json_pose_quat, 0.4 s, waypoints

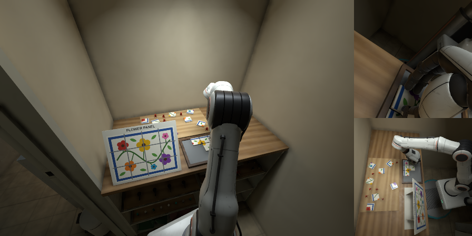R 424 -318 915, 0 0 -100, -98 18 0, 33, tips 20 39 177, 34 90 178, 9 95 178, -14 60 80, -31 59 73. Base. Camera 21 122 1517, 72 -30 -62, -39 -92 0
{"arm": {"position": [0.424, -0.318, 0.915], "rotation": [0.000, -0.641, 0.767, -0.002], "gripper": 0.033, "thumb": [0.020, 0.039, 0.177], "index": [0.034, 0.090, 0.178], "middle": [0.009, 0.095, 0.178], "ring": [-0.014, 0.060, 0.080], "little": [-0.031, 0.059, 0.073]}, "base": [0.000, 0.000, 0.000]}

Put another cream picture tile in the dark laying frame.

{"arm": {"position": [0.422, -0.316, 0.905], "gripper": 0.018, "thumb": [0.022, 0.049, 0.174], "index": [0.033, 0.085, 0.177], "middle": [0.009, 0.090, 0.176], "ring": [-0.015, 0.060, 0.080], "little": [-0.031, 0.059, 0.072]}}
